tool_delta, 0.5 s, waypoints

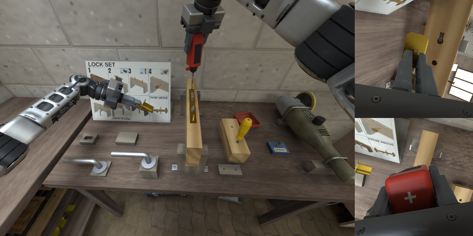R 57 150 506, -15 93 34, 91 -1 41, 42. L -172 356 459, 87 48 11, 49 -87 -8, 7. Base. Head 2 44. Camera 1342, 0 69 72, 100 0 0

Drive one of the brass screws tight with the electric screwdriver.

R502499494501500500490 L499500499500501499493 B500500500
